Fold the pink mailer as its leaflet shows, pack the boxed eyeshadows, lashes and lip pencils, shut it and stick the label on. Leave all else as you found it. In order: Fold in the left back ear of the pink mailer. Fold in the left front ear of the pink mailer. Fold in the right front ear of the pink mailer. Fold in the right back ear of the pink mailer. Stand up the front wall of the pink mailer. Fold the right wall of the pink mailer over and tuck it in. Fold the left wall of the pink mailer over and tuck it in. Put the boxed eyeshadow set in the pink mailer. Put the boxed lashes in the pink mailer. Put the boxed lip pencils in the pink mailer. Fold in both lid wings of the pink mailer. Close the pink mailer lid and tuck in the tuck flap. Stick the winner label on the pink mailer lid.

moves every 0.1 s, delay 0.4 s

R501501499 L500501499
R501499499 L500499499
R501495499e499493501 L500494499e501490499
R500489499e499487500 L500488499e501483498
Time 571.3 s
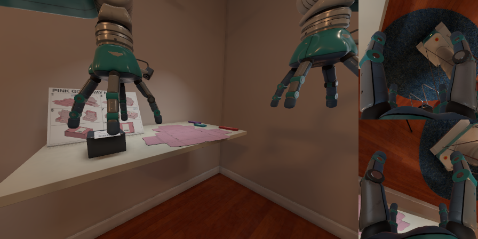C508 R568498312500600500406500466126t500427623i572500623m500572623r428500623e633466285 L472507307500600500595500532126t500573623i573500623m500427623r427500623e409464272 E481507

R500484498e499484501 L501483499e502480497
R501479498e498484502 L500479499e502477498
R501479500e499482502 L500479499e502475497
R500480499e498481502 L500480499e502476497
R500484499e499483502 L500484499e502479498
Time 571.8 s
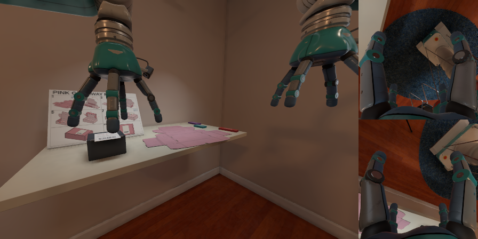C508 R568497312500600500406500466126t500427623i572500623m500572623r428500623e633466285 L472506307500600500595500532126t500573623i573500623m500427623r427500623e410464271 E481507

R501483499e499483502 L500482500e502477498
R501481500e499480501 L501480500e502474497
R500483499e499481501 L501483499e502477498
R500483499e499481501 L500483499e501478498
R500481499e499480501 L500481499e501477498
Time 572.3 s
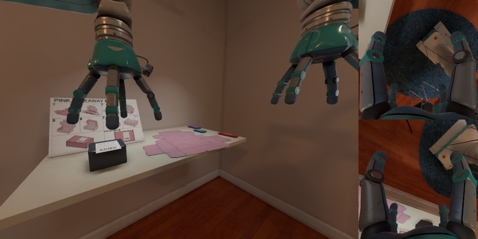C508 R568496312500600500406500466126t500427623i572500623m500572623r428500623e633468285 L472505307500600499595500532126t500573623i573500623m500427623r427500623e410465270 E481507

R501481499e499480501 L500481499e502476498
R501483499e499481501 L500483499e501477498
R500482500e499480501 L500482499e501477498
R500483500e499481501 L500483499e502478498
R500484499e499483501 L500484499e502479499
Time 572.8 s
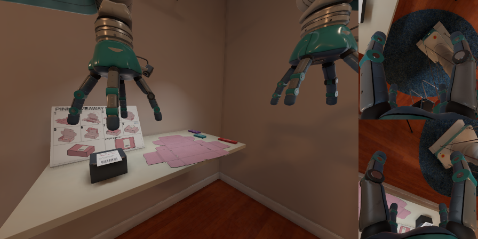C508 R568496312500600500406500466126t500427623i572500623m500572623r428500623e632468286 L472505307500600500595500532126t500573623i573500623m500427623r427500623e411465269 E481507

R501485499e499483501 L501485500e501480499
R501484499e499481501 L501483500e502478499
R500483499e499480501 L500482499e501477499
R500481499e499479502 L500481499e501476498
R500481499e499478501 L500481499e501475499
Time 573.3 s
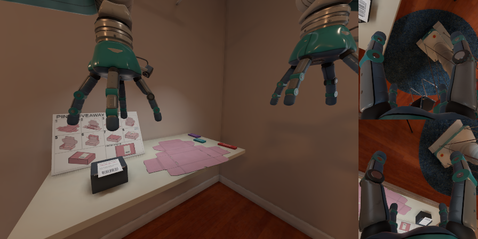C508 R568496312500600500406500466126t500427623i572500623m500572623r428500623e632469286 L472506307500600499595500532126t500573623i573500623m500427623r427500623e411465269 E481507

R501486499e500478499 L500486499e500478499
R501492499e500484499 L500492499e500484499
hold
hold
hold
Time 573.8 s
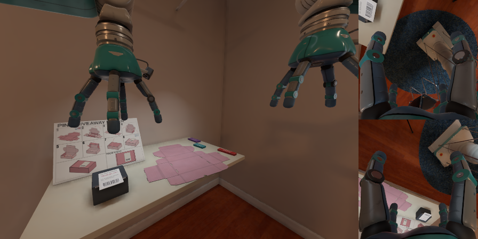C508 R568498312500600500406500466126t500427623i572500623m500572623r428500623e632470286 L472507307500600500595500532126t500573623i573500623m500427623r427500623e411466268 E481507

hold
R500500499
E500502
E500519
E500547
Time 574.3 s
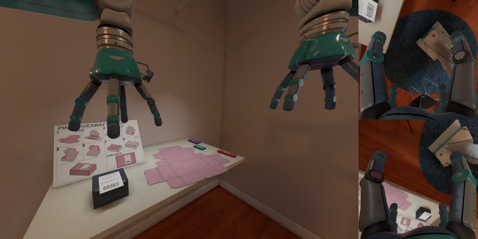C508 R568499312500600500406500466126t500427623i572500623m500572623r428500623e632469285 L472508307500600499595500532126t500573623i573500623m500427623r427500623e411465268 E481507

E501575
E501587
E501576
hold
hold
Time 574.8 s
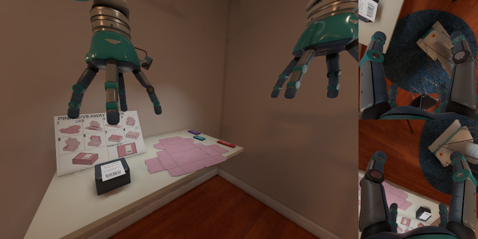C514 R568496312500600500406500466126t500427623i572500623m500572623r428500623e632466285 L472506307500600500595500532126t500573623i573500623m500427623r427500623e411462268 E481514

hold
hold
hold
hold
hold
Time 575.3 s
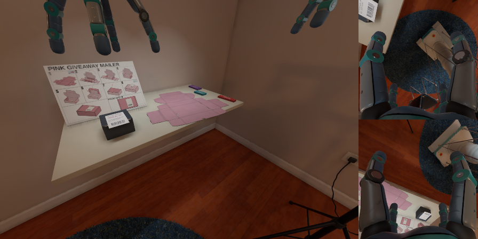C531 R568489313500600500406500467126t500427623i572500623m500572623r428500623e633459286 L472499308500600500595500532126t500573623i573500623m500427623r427500623e411456270 E481531

E496499
E476494
E445485
E412476
E388469
E382467
E394470
E424478
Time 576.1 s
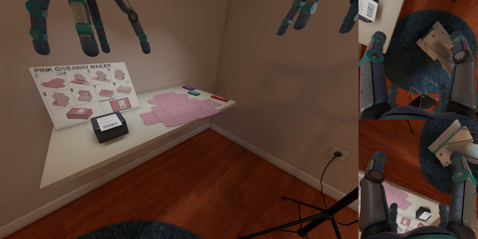C530 R561490318500600500409500459126t500427623i572500623m500572623r428500623e627460297 L465499305500600500592500540126t500573623i573500623m500427623r427500623e408456262 E476530

hold
hold
hold
hold
hold
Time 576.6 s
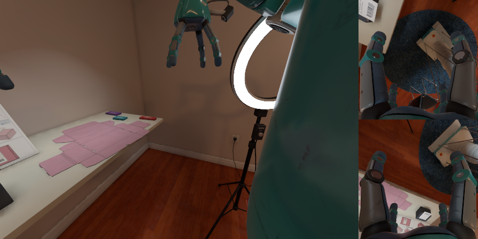C522 R507493336500600500442500419126t500427623i572500623m500572623r428500623e576463350 L431502277500600500560500580126t500573623i573500623m500427623r427500623e404459210 E446522

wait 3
R500502498499500501500
R497503495497499502500
R495503491494499503500
R492503487492499504500e498500501
R490503483490499505500e498497500
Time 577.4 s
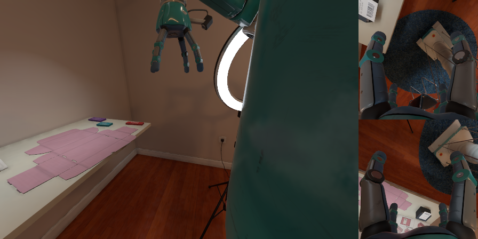C520 R497493336500600500450500413126t500427623i572500623m500572623r428500623e563464357 L427503270500600500551500586126t500573623i573500623m500427623r427500623e406460201 E440520

R487503480487499506500e497500501
R485502477485500507500e497501501
R483500474482500508500e498501501
R481497472480501510500e498500500
R479493471479503510500e498501501
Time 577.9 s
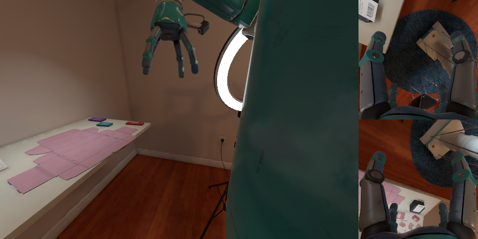C520 R492495329493599485452484414126t500427623i572500623m500572623r428500623e563464357 L427503270500600500551500586126t500573623i573500623m500427623r427500623e406460201 E440520

R477489471477505511500e497503501
R474485472475506511500e497505502
R472481475473508511500e497505502
R470477480472511511500e498503501
R469474487472514511500e498501500
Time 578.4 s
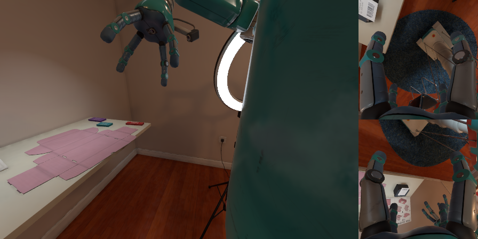C520 R481492314477585452456447427126t500427623i572500623m500572623r428500623e562466358 L427503270500600500551500586126t500573623i573500623m500427623r427500623e406460201 E440520

R467471494471517510500e499504501
R465472504471519509500e498503501
R464475514471522507500e498504501
R464479524472525505500e499504501
R465485533473527503500e498504501
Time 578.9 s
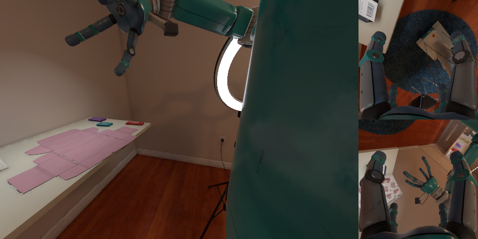C520 R464479302451545426460412473126t500427623i572500623m500572623r428500623e560469359 L427503270500600500551500586126t500573623i573500623m500427623r427500623e406460201 E440520

R467492542474529501500e498504501
R470500547477530500500e495505501
R472505545484529502500e490510502 Le501496501
R471508538493527505500
R470513530501525503500e473523503
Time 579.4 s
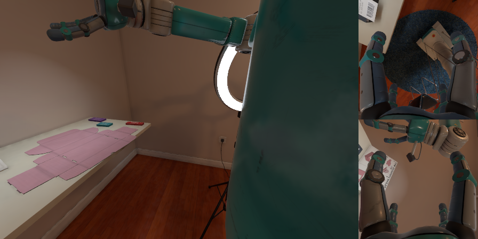C520 R445466313420506440470410531126t500427623i572500623m500572623r428500623e559473359 L427503270500600500551500586126t500573623i573500623m500427623r427500623e406460201 E440520

R472518523505523500500e470525501
R476525519506522495500e470524499
R481531515506520490500e471522497
R484537509506517486500e471522495
R487540504507514482500e471521493
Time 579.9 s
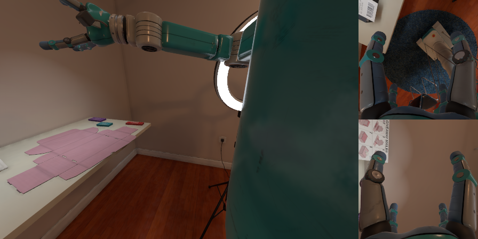C520 R426469337401492490501420560126t500427623i572500623m500572623r428500623e551483361 L427503270500600500551500586126t500573623i573500623m500427623r427500623e406460201 E440520

R491542499506511480500e473520492
R496542494506507479500e475518491
R499541490506504478500e477516490
R501538488505501478500e479514490
R503535486504499479500e480512490
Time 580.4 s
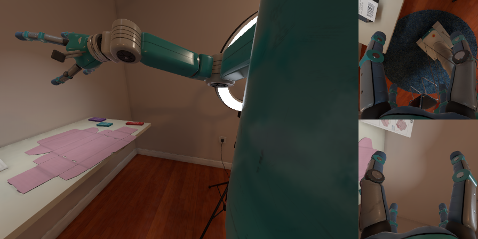C520 R416488343404515522498413549126t500427623i572500623m500572623r428500623e535498358 L427503270500600500551500586126t500573623i573500623m500427623r427500623e406460201 E440520

R506533485504498480500e482511490
R508529486503497482500e486508492
R509526488502498484500e488505494
R509522491501498486500e490503495
R509518493500498489500e493501496
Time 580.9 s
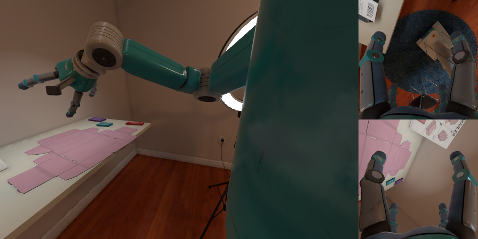C520 R416510338417548528465416541126t500427623i572500623m500572623r428500623e524509352 L427503270500600500551500586126t500573623i573500623m500427623r427500623e406460201 E440520

R508514495500499491500e495500498
R506510496500500494500
R503505497500500497500
R501502499
hold
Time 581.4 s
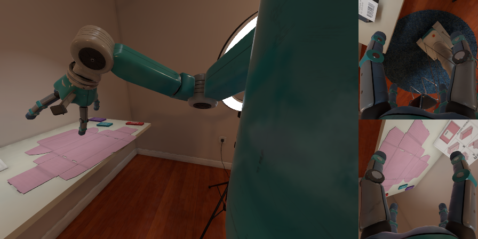C520 R421523332431568527442427536126t500427623i572500623m500572623r428500623e520514348 L427503270500600500551500586126t500573623i573500623m500427623r427500623e406460201 E440520

hold
hold
hold
R501501499
R502501499
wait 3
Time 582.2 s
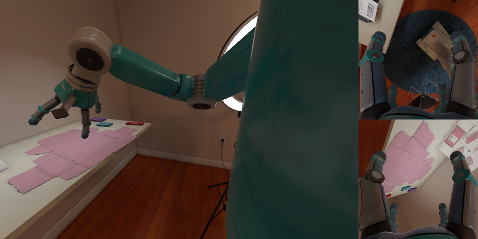C520 R422524332434570526439429536126t500427623i572500623m500572623r428500623e519515348 L427503270500600500551500586126t500573623i573500623m500427623r427500623e406460201 E440520

Re496507494
Re494521485
Re491529477
Re489529474
R501501500e488526472
Re487524470
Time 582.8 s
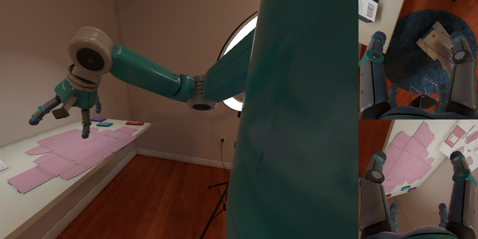C520 R422524332434570526439429536126t500427623i572500623m500572623r428500623e519517347 L427503270500600500551500586126t500573623i573500623m500427623r427500623e406460201 E440520

Re486521468
R501501499e484518466
Re483515465
R502502500500501499500e485510471
Re489503484
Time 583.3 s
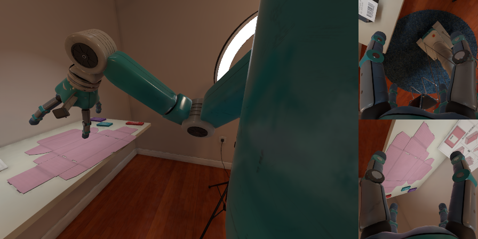C520 R422524332434570526439429536126t500427623i572500623m500572623r428500623e515533332 L427503270500600500551500586126t500573623i573500623m500427623r427500623e406460201 E440520

hold
hold
hold
B502500494
B504500482
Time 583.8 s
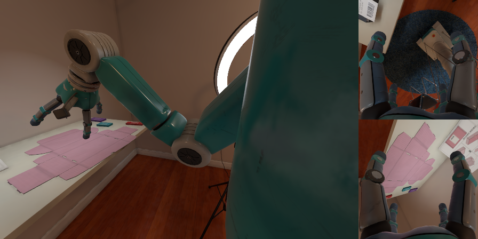C520 R422525332434571526439430536126t500427623i572500623m500572623r428500623e510541316 L427503270500600500551500586126t500573623i573500623m500427623r427500623e406460201 E440520

B507500468
L502501501 B510498457
R501501501 L501501501 B512497448
B514495440
B516493436
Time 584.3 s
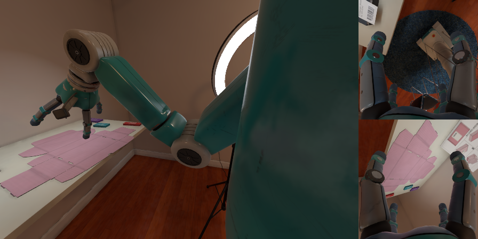C520 R422525332434571527439430536126t500427623i572500623m500572623r428500623e509541316 L427503270500600500551500586126t500573623i573500623m500427623r427500623e406460200 E441520

L501501501 B518491438
B519488443
B518486446
R501501500 B518483448
B518481454
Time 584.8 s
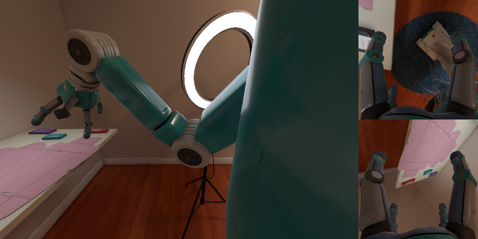C520 R423524332434571527439430536126t500427623i572500623m500572623r428500623e507541316 L427503270500600500551500586126t500573623i573500623m500427623r427500623e407460198 E440520

R500501500 B517479459
B515477468
B512476479
B509474491
R500500499 B505473503
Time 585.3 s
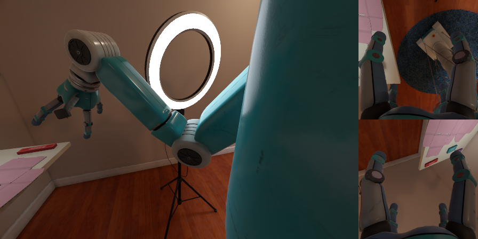C520 R423524332434571526439430536126t500427623i572500623m500572623r428500623e508541316 L427503270500600500551500586126t500573623i573500623m500427623r427500623e407460199 E440520

L501500498 B504472512
B511472511
R501501499 B526472511
B539473518
B547474521
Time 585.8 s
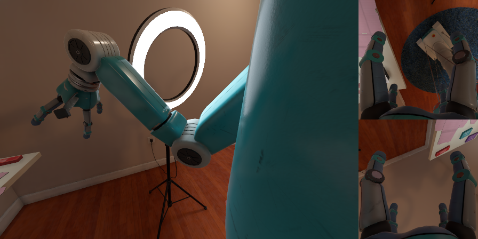C520 R423525332434571526439430536126t500427623i572500623m500572623r428500623e510541316 L427503270500600499551500586126t500573623i573500623m500427623r427500623e406460201 E440520

B551475522
L503500498 B546476523
B537477524
B523477524
hold
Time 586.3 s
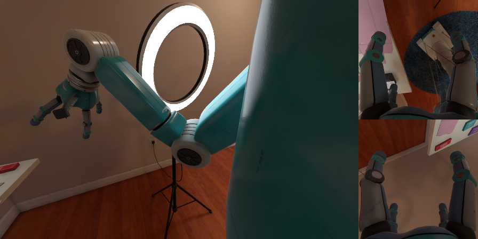C520 R422525332435571526439430536126t500427623i572500623m500572623r428500623e513541314 L427503270501600500551500586126t500573623i573500623m500427623r427500623e409460199 E441520

hold
hold
hold
hold
R500501500
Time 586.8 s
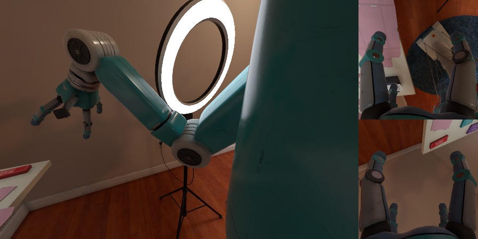C520 R423524331434571526439430536126t500427623i572500623m500572623r428500623e511541316 L427503270500600499551500586126t500573623i573500623m500427623r427500623e406460202 E441520

hold
hold
hold
hold
B503500500
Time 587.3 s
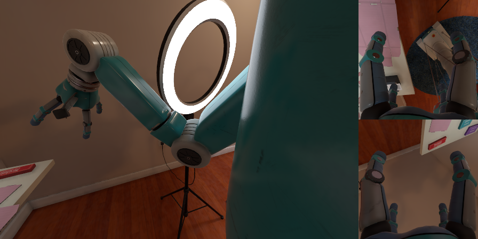C520 R422524332434571527439430536126t500427623i572500623m500572623r428500623e510541316 L427503270500600500551500586126t500573623i573500623m500427623r427500623e406460201 E441520

B511500502
B522500502
B535500509
B546502521
B553503525
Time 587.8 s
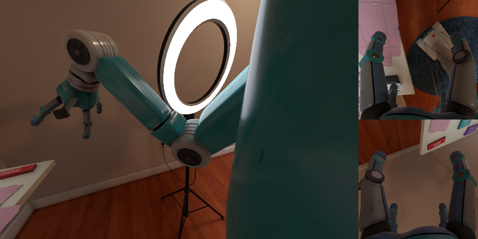C520 R422524332434570527439429536126t500427623i572500623m500572623r428500623e510541316 L427503270500600500551500586126t500573623i573500623m500427623r427500623e406460202 E440520

L500501498 B559504524
B562505521
B561505517
B558506511
B551506509
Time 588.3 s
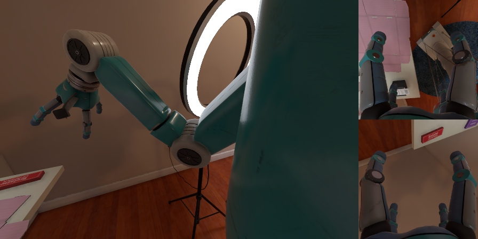C520 R422524332434571527439430536126t500427623i572500623m500572623r428500623e513541314 L427503270500600500551500586126t500573623i573500623m500427623r427500623e409460200 E440520

B541506504
B528506498
L548484474 B511507495
L549496499 B502509494
R502482500 L530509498497507502500 B500509508
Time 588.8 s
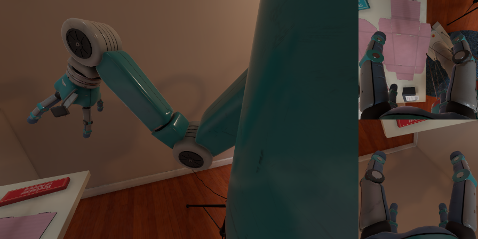C523 R429528326437573525437433539126t500427623i572500623m500572623r428500623e526538300 L431504265503600497549501587126t500573623i573500623m500427623r427500623e420455183 E441520

R498467480505496510500 L526508479498508501500 B502510530
R506458475506495513500 L534503477499506502500 B502510551
R510462484505495513500 L535504487 B502511569
R504468485 L526505488499502502500 B504511576
R494474484504497508500 L512507484 B506515571
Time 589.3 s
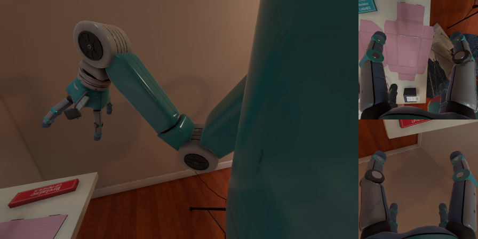C522 R434529327441576526435436540126t500427623i572500623m500572623r428500623e527541307 L435500264501600500550499586126t500573623i573500623m500427623r427500623e418453191 E440520

R475496489502498501500 L488512485499505498500 B502514573
R480513499500500495500 L493509491499507498500 B498513585
R500512502499501495500 L512500493500508501500 B496515592
R498510494500501495500 L509501485 B498520580
R488510492500501496500 B499523568
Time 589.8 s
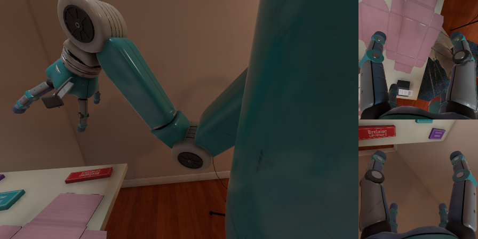C522 R429517322429565526443425533126t500427623i572500623m500572623r428500623e515540307 L434501261499600500549501587126t500573623i573500623m500427623r427500623e408454189 E440520

L509507487 B497524559
R507499497 L526502487499509502500 B502528528
L510504493
R481512509 L485511506498503498500
R490508507 L484505508500498498500
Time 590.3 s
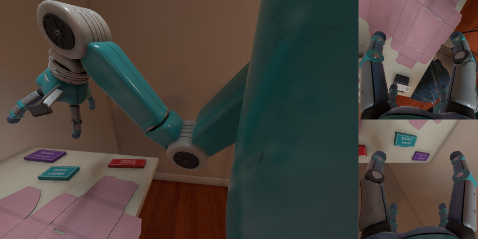C522 R425523322434571526439430536126t500427623i572500623m500572623r428500623e513538303 L428501260501600500550500587126t500573623i573500623m500427623r427500623e404456185 E441520

L496497502501497499500
L501495496502497500500
L498498496
L497502498
L503501498500501500500
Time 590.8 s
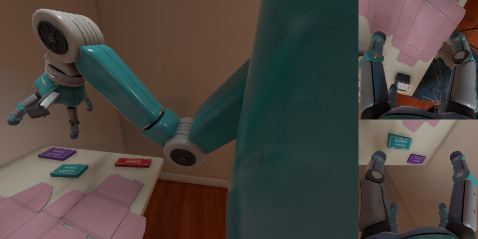C522 R421523324434571526439430536126t500427623i572500623m500572623r428500623e504537304 L427502260500600498554501584126t500573623i573500623m500427623r427500623e401458182 E441520

hold
R500499498500500500500 L500502496 B500500500 E501501
R499501499500500500500 E514506
L499502498 E540517
R500500496 E573531
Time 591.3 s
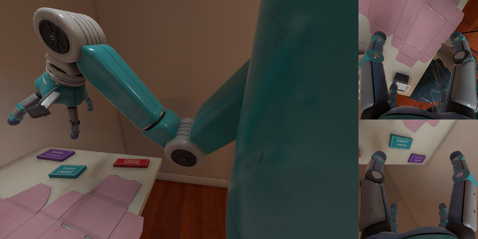C522 R421522323434570526439429536126t500427623i572500623m500572623r428500623e503538305 L425501261500600499552500586126t500573623i573500623m500427623r427500623e399458183 E441520

E605544
E629553
E642559
R500501498 E641558
E626552
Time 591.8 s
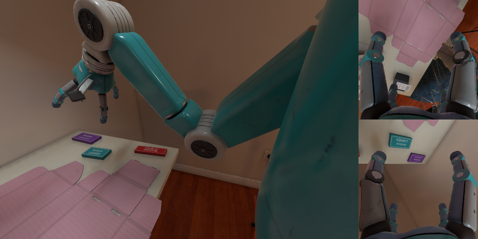C527 R441520337440570539448429547126t500427623i572500623m500572623r428500623e518536304 L433499275500600499568501574126t500573623i573500623m500427623r427500623e392456204 E452525

E600542
E564527
hold
hold
hold
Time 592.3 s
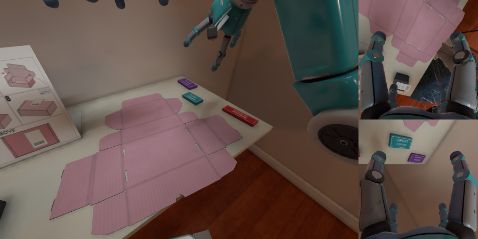C543 R529514351480570569492429570126t500427623i572500623m500572623r428500623e565530275 L481494310499600500599501510126t500573623i573500623m500427623r427500623e404450283 E493542

L498501499
hold
hold
R492505498496499499500t500502500i499500500m500499500r501500500 L493508500500506499500t500498500i498500500m500502500r502500500
R487510497492498498500t500510500i490500500m500490500r510500500 L489515501500511499500t500490500i490500500m500510500r510500500
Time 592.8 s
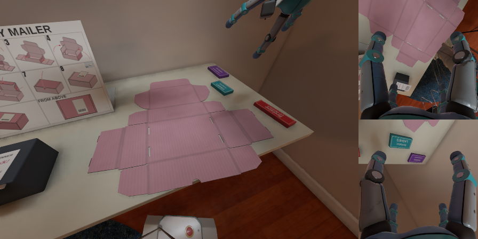C546 R548513346492570571503429570126t500427623i572500623m500572623r428500623e571529265 L495492312499600500600501494126t500573623i573500623m500427623r427500623e414449299 E502546

R484512497491498498500t500512500i488500500m500488500r512500500 L486518502500513499500t500488500i488500500m500512500r512500500
R484513497491498498500t500511500i489500500m500489500r511500500 L487518501500513500500t500489500i489500500m500511500r511500500
R485512497491498498500t500508499i490500499m500490499r510500499 L488518500500513500500t500492500i489500500m500511500r511500500
R485512497491498498500t500506500i489500500m500489500r511500500 L488518500500513500500t500494500i489500500m500511500r511500500
R485512497491498498500t500505500i489500500m500489500r511500500 L487518501500514499500t500495500i489500500m500511500r511500500
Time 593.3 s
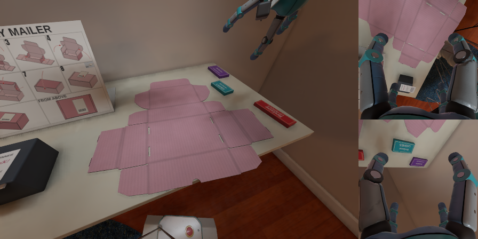C546 R546515345492575566501434575120t500433624i567500624m500567624r433500624e570528266 L492496313500600500599500484120t500567624i567500624m500433624r433500624e412451299 E502546

R485512497491498498500t500505500i488500500m500488500r512500500 L487518500500514499500t500495500i489500500m500511500r511500500
R485512497490498498500t500506500i489500500m500489500r511500500 L487518500500513500500t500494500i489500500m500511500r511500500
R485512497490498498500t500507500i489500500m500489500r511500500 L487518500500513500500t500493500i489500500m500511500r511500500
R486512497491498499500t500508500i488500500m500488500r512500500 L487518501500513500500t500492500i488500500m500512500r512500500
R485512497491498499500t500509500i488500500m500488500r512500500 L487518501500513500500t500491500i488500500m500512500r512500500
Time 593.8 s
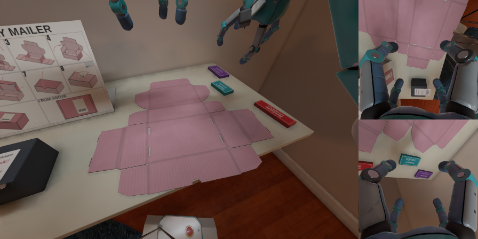C546 R539521343493585553496447585092t500445623i551500623m500551623r449500623e565526269 L487505313500600500591500459092t500555624i550500623m500450623r450500623e407456299 E502546

R485512497491498498500t500509500i488500500m500488500r512500500 L488518500500513499500t500491500i488500500m500512500r512500500
R485512497491498498500t500512500i487500500m500487500r513500500 L487518500500514499500t500489500i487500500m500513500r513500500
R486512497491498498500t500512500i487500500m500487500r513500500 L486518501500514500500t500488500i487500500m500513500r513500500
R486511497491498498500t500512500i494500500m500494500r506500500 L487518500500513500500t500487499i494500499m500506499r506500499
R485512497491498498500t500513500i494500500m500494500r506500500 L488518500500513500500t500487499i494500499m500506499r506500499
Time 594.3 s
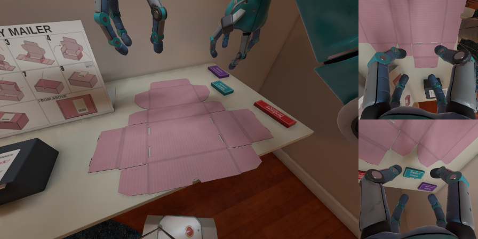C546 R532527342494593537491462592064t500457623i534500624m500534624r466500624e560523272 L481515314499600500579500438064t500543624i534500624m500466624r466500624e402462298 E502546

R485512497492498498500t500510500i498500499m500498499r502500499 L488518501500513500500i497500499m500503499r503500499
R486512497491498499500t500507497i486500495m500486495r514500495 L487519501500513499500t500494497i487500495m500513495r513500495
R486512497491498499500t500503500i498500500m500498500r502500500e512494506 L487518500500513499500t500498500i498500500m500502500r502500500
R486513497492498498500t500506498i492500497m500492497r508500497 L487518500500513500500t500496499i495500498m500505498r505500498
R486514498492498498500t500513495i486500492m500486492r514500492 L487518501501514500500t500488495i486500492m500514492r514500492
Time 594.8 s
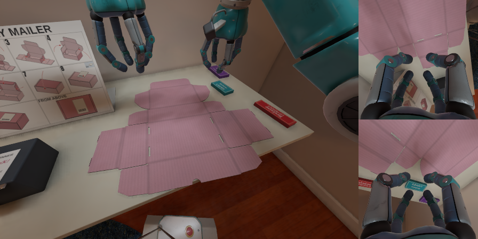C546 R525533340496598521487479597033t500475623i522500624m500522624r478500624e554519274 L475524314499600500560500420033t500525623i522500623m500478623r478500623e397467296 E502546

R486514497492498499500t500501500i501500500m500501500r499500500 L487519501500514500500t500498501i503500502m500497502r497500502
R486514497493498499500t500497502i508500503m500508503r492500503 L487519500500513500500t500496499i494500498m500506498r506500498
R487518498496499499500i511500505m500511505r489500505 L489520500500512500500t500505504i510500505m500490505r489500505
R488523498 L492522500500511499500i507500503r493500503
R489526497 L497525502500508499500m500492503
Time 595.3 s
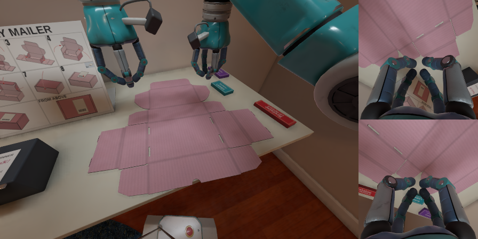C546 R518540338499600505483495598008t500487620i509500618m500509618r491500618e549515277 L470533315500600500538500408011t500515620i510500618m500490618r490500618e392471294 E502546

R490526497 L502530502500505500500
R490525498 L508534502
R489525498 L511536502
R489526497 L511537502
R490525497 L510535501
